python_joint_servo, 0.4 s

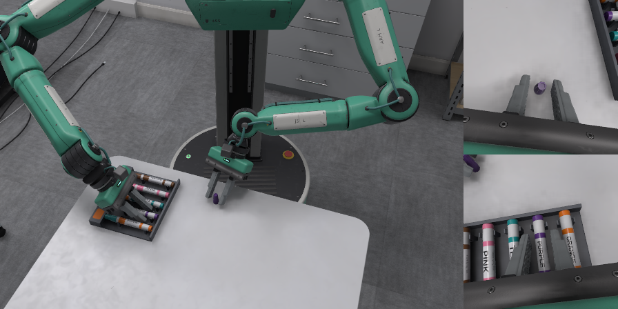R joints 42 61 -71 98 -82 39 -54, 542 -267 25, 20 61 -76, 95 -32 0, 27. L joints 51 19 -95 106 13 -64 67, 494 -84 22, 53 -37 -76, -56 -83 1, 30. Torso joints 656. Base. Camera 1247 -63 1026, -67 2 -74, 2 100 0
right.servo_j([0.730, 1.066, -1.246, 1.713, -1.437, 0.688, -0.948])
right.gripper.move(0.027)
left.servo_j([0.895, 0.330, -1.663, 1.843, 0.223, -1.113, 1.175])
left.gripper.move(0.030)
torso.move(0.656)
base.move(0.000, 0.000, 0.000)

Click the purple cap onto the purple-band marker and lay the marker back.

right.servo_j([0.728, 1.063, -1.245, 1.708, -1.434, 0.689, -0.951])
right.gripper.move(0.000)
left.servo_j([0.893, 0.328, -1.665, 1.834, 0.224, -1.107, 1.173])
left.gripper.move(0.000)
